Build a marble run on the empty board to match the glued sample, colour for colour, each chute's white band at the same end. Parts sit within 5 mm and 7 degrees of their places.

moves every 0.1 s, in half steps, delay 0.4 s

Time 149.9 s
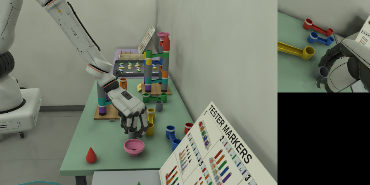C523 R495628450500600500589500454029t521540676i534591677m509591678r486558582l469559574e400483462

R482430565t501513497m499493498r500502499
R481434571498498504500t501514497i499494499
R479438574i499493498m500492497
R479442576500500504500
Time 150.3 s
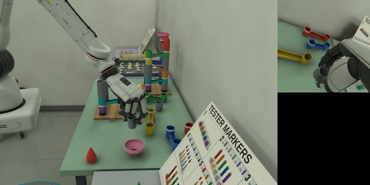C523 R494615455501600500589499453029t522541676i534591677m509591678r486560580l469559573e390479463

R478446578500500504500
R478448580498500504500
R478450582
R478456584500498504500
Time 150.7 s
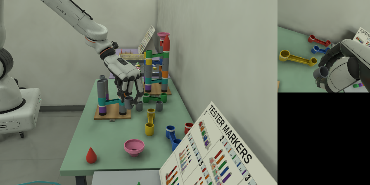C523 R489599472500600497589499454029t522541676i534591677m509590678r486561580l469559572e376475465

R478466578500498504500
R481478573500500504500
R485496557
R488518539
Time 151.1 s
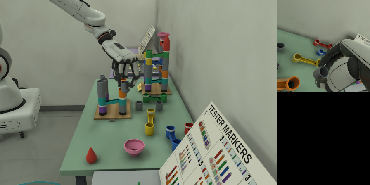C523 R485588490499600495589498454029t522541677i534591677m509590678r486561580l469559572e371474467

R494530520
R497526506
R498514500
Rt500510497i499496499m500495498
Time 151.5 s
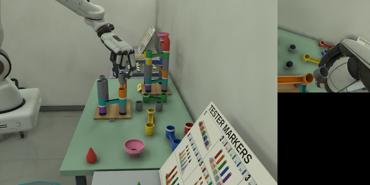C523 R482586502498600494589499454029t522541677i534591677m509590678r486561580l469559572e372475469

hold
hold
Rt500510498
hold
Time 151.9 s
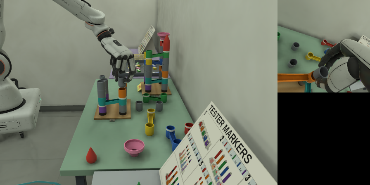C523 R481592504497600495589500454029t522541677i534591677m509590678r486561580l469559572e375475471

R500500498
hold
hold
hold
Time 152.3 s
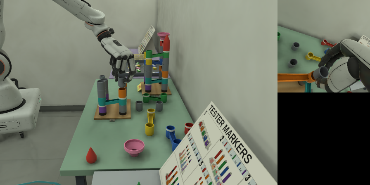C523 R481591504497600495589500454029t521540676i533591677m509590678r486561580l469559572e375475471

R498504498
R498508498502500498500
R498510498
R498508498502500498500
R498508498
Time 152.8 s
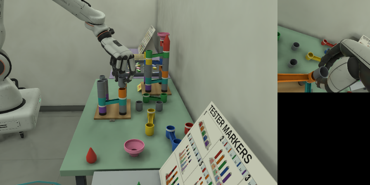C523 R481592504497600495589500454029t521540676i533591677m509590678r486561580l469559572e375475471

R498508498
R500508498
R500508498
R498506498
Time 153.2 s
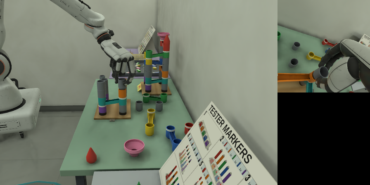C523 R481594504498600496589500454029t521540676i533591677m509590678r486561580l469559572e376475471

R498504498
hold
R498502498t501512497m500494498
Rt501513497i499495499
